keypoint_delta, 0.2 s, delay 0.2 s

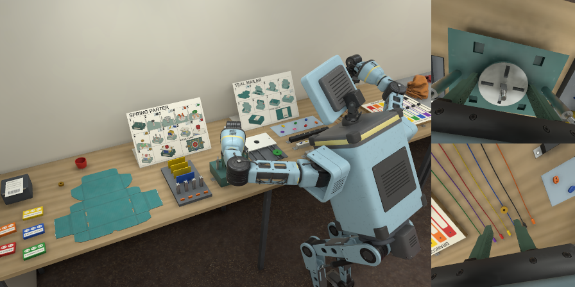R 806 1023 1959, 0 100 0, -99 0 -14, 40. L 74 1125 1404, -1 100 -1, -92 -1 -39, 92. Base. Camera 2002, -1 58 81, 100 1 0

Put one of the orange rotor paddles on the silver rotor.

R500500500 L500451500499501501500501499 B500500500
